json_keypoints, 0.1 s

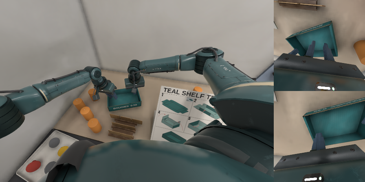R 502 -229 928, 12 -4 -99, 27 96 0, 0. L 520 -91 937, -2 -30 -95, 75 62 -21, 28. Base. Head -28 47. Camera 100 -37 1416, 61 -32 -73, -46 -89 0
{"right": {"points": [487.6, -224.5, 1047.5, 499.4, -238.5, 928.5, 504.7, -219.2, 928.4]}, "left": {"points": [523.2, -55.6, 1051.8, 538.5, -76.5, 932.2, 502.3, -106.4, 942.4]}, "base": [0.0, 0.0, 0.000], "head": [-0.481, 0.819]}

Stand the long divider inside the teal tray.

{"right": {"points": [487.6, -224.6, 1047.3, 499.4, -238.5, 928.2, 504.7, -219.2, 928.2]}, "left": {"points": [512.2, -49.9, 1053.7, 515.9, -66.5, 932.5, 491.3, -105.2, 946.6]}}
